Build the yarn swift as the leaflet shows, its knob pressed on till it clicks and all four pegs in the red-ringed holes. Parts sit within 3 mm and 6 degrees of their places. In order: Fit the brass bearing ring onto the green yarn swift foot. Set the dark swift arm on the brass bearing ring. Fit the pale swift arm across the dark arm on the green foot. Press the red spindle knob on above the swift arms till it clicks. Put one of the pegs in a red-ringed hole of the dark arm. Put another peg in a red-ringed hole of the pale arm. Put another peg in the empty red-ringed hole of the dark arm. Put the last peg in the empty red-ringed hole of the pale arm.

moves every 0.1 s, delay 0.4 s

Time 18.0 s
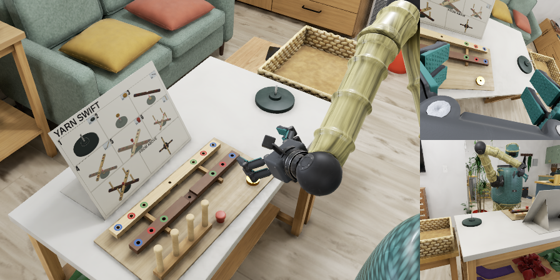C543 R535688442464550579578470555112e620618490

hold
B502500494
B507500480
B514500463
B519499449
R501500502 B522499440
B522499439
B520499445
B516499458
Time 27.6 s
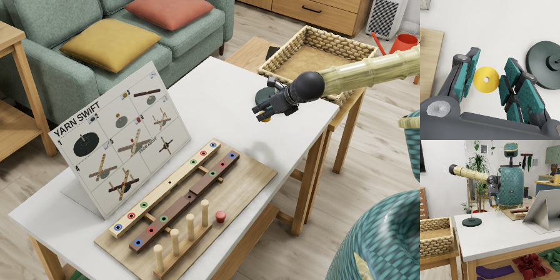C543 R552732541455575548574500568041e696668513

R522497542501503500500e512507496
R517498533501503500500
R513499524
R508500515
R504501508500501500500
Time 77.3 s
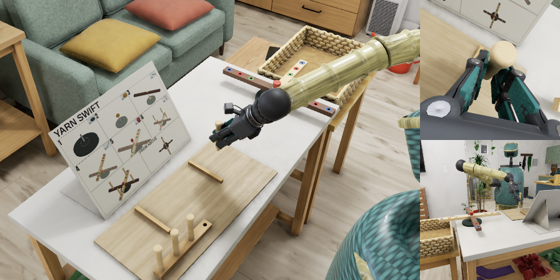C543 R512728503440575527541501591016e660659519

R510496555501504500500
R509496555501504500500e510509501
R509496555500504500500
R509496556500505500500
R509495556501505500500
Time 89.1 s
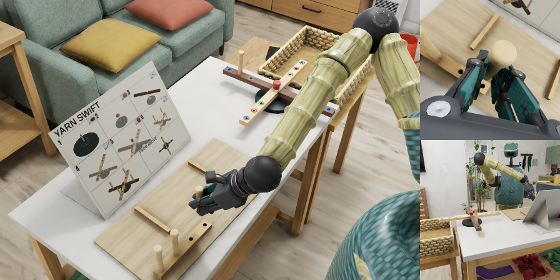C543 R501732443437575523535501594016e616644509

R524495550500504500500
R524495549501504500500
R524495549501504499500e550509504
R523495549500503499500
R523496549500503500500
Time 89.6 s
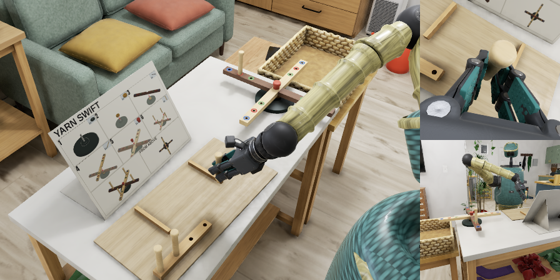C543 R513729470439575526541501591016e646646514

R524495549500504500500
R524495549500504500500
R523495549500504500500
R524496549501504499500e534512495
R524495549501504499500e533514495
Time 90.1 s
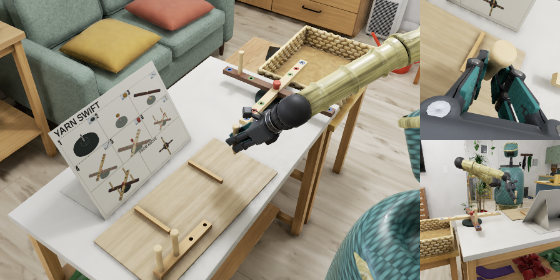C543 R525726494441575530546501589016e667651515

R524495549500504500500
R524495550500504500500
R523495549501504500500
R523495549501504500500
R523495549500504500500
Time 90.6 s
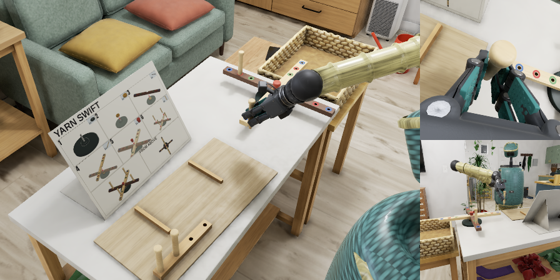C543 R540724523444575534552501585016e691659512

R524495549500504500500
R524495549500504499500
R524495549501504499500
R523495549501503500500e509510499
R523495549500504500500e508511500
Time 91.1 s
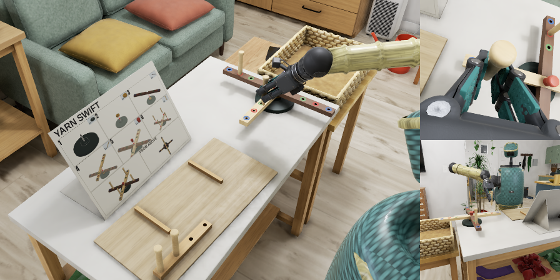C543 R553721550446575538558501581016e702664509

R524496549500504500500
R523496549501504500500
R523496549501504500500
R524498549501504500500
R524499549500504500500
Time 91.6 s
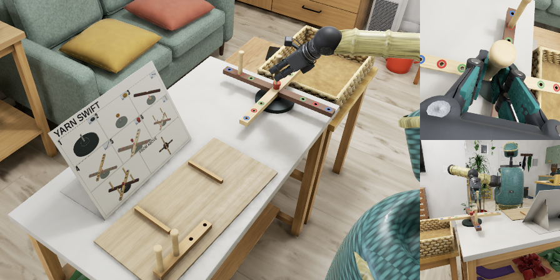C543 R566719577449576541563501578016e707668508

R523500548500504500500
R521502546501504500500
R518506539
R514507529501502500500
R509508518501502499500
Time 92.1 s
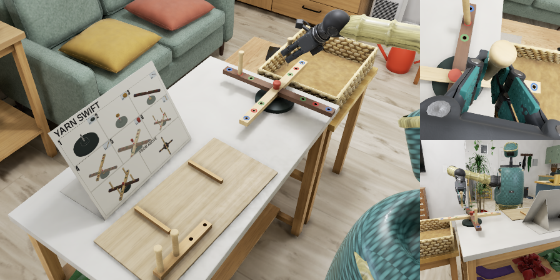C543 R579718603451576544568502573016e706671509

R504507510
R501505504
R501504501
hold
R500501499
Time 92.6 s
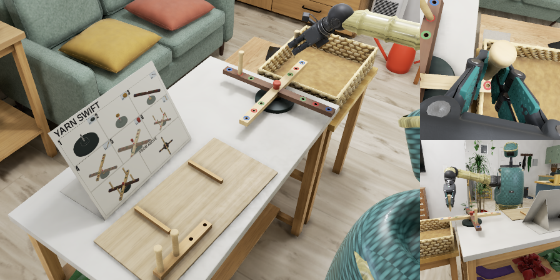C543 R586722618453575546571500571016e703673511

R499500499
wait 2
R504503499499501501500
R508508499499501502500
R510514499
R508516499500500501500
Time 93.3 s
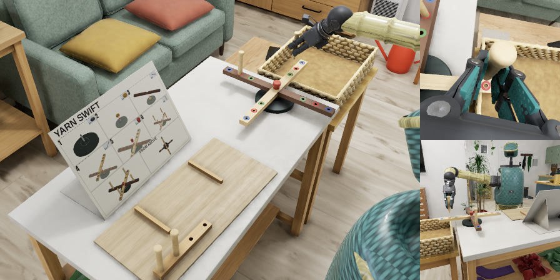C543 R586723618454575546571500571016e703673511

R504514499
R501510499
R500510499
R499511499
R499512499
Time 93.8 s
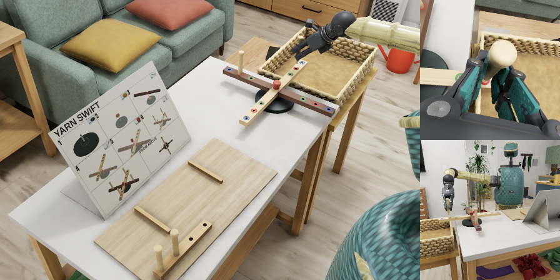C543 R590730618452575546571502570016e706677510

R500511499
R500506499
hold
hold
hold
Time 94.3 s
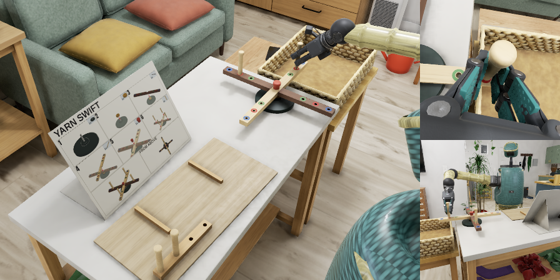C543 R590736618452575546571502570016e706679511

hold
hold
hold
R499498499
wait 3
R499502500
R499504500
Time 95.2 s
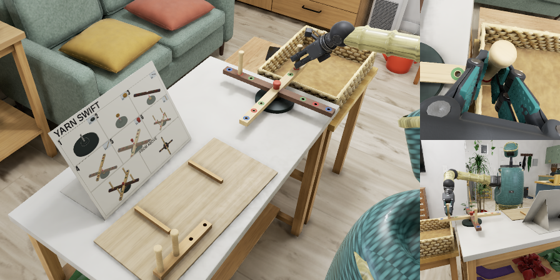C543 R590737618452575546571502570016e706679511

R500504499
R500501499500500500522
hold
hold
hold
R501498498
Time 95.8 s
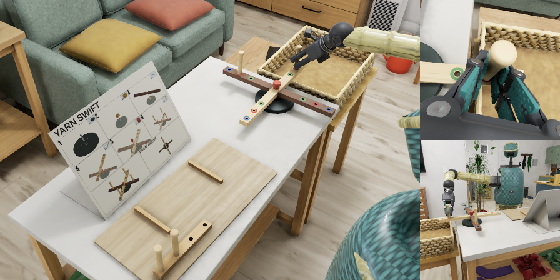C543 R590738618452575546571502570017e706679511

R504491495
R509481490
R514470484
R516465478
R511463469500499500500
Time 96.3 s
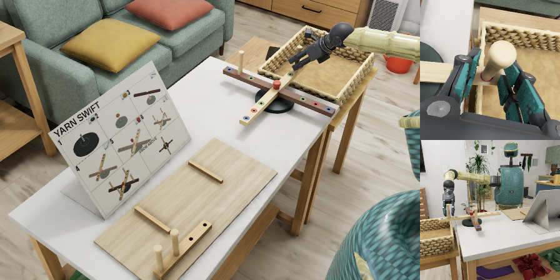C543 R590738618452575546571502570038e707679510

R504465461500497500500e525502484
R494472454499496500500
R487480450499496500500
R480485449500496500500
R477489448500495500500
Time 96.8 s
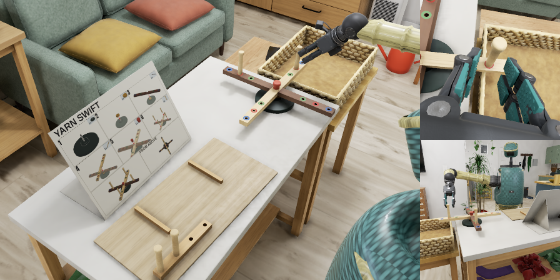C543 R597722606452574546571502571038e720677502

R474493449499495500500
R472497450499495499500
R471499450499495499500
R470500450499495500500
R470501451500495500500
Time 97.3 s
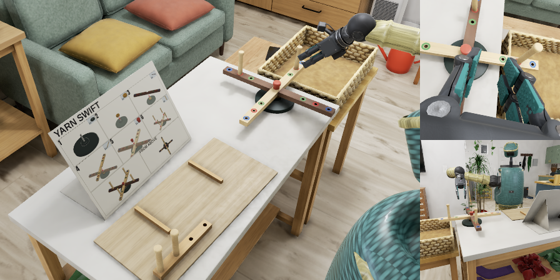C543 R588712580448574543565502576038e725676498

R469501452500494500500
R469501452499494500500e487491507
R469501452500494500500e484490508
R470502452500494500500e482489508
R469502452500493500500
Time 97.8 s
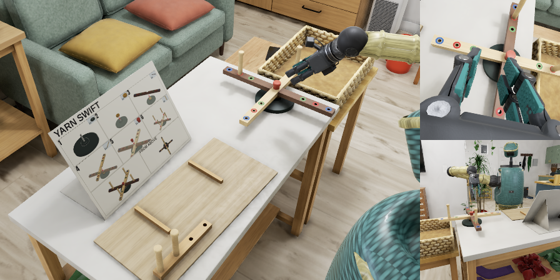C543 R573712554445575538559501581038e720671500

R469502452499493500500
R470502452499493501500
R470502452500492501500
R470502452500492500497
R469501453500492500500
